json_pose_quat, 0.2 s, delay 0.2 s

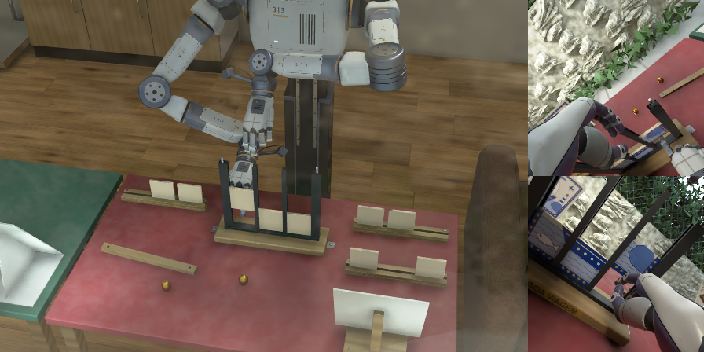R 448 -98 50, 50 0 -87, 87 0 50, 0, tips 33 78 95, 29 110 121, 5 41 64, -10 37 59, -22 37 54. L 467 -49 299, 3 2 -100, -100 2 -3, 17, tips 16 -31 125, 24 -62 125, 6 -63 126, -10 -40 66, -21 -39 60. Base. Camera 1880 337 1419, -74 -19 -64, -22 97 -4
{"right": {"position": [0.448, -0.098, 0.050], "rotation": [0.183, 0.682, 0.684, 0.182], "gripper": 0.000, "thumb": [0.033, 0.078, 0.095], "index": [0.029, 0.110, 0.121], "middle": [0.005, 0.041, 0.064], "ring": [-0.010, 0.037, 0.059], "little": [-0.022, 0.037, 0.054]}, "left": {"position": [0.467, -0.049, 0.299], "rotation": [0.020, -0.700, 0.713, -0.003], "gripper": 0.017, "thumb": [0.016, -0.031, 0.125], "index": [0.024, -0.062, 0.125], "middle": [0.006, -0.063, 0.126], "ring": [-0.010, -0.040, 0.066], "little": [-0.021, -0.039, 0.060]}, "base": [0.000, 0.000, 0.000]}

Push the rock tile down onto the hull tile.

{"right": {"position": [0.445, -0.098, 0.012], "rotation": [0.182, 0.682, 0.684, 0.182], "thumb": [0.034, 0.078, 0.095]}, "left": {"position": [0.420, 0.033, 0.257], "rotation": [0.013, -0.703, 0.711, 0.001], "index": [0.024, -0.063, 0.125], "little": [-0.021, -0.039, 0.059]}}
